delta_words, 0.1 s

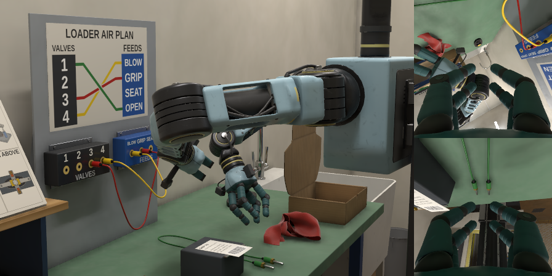R 124 427 1535, 38 79 -48, 72 8 69, 22, tips 19 -19 131, 19 19 131, -19 19 131, -19 -19 131. L -34 292 1536, 16 35 92, -83 -46 32, 23, tips 18 19 131, 19 -19 131, -19 -19 131, -19 19 131. Base. Camera 1444, 0 15 99, 100 0 0

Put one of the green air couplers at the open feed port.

R right 14 down 25 near 5 tipaway 3 ccw 6 tipright 3 open 1t500500501i500500500m500501500r500499500 L right 8 down 5 away 1 tipnear 1 cw 5 tipleft 2 close 1i500500500m500500501r500500501 B500500500
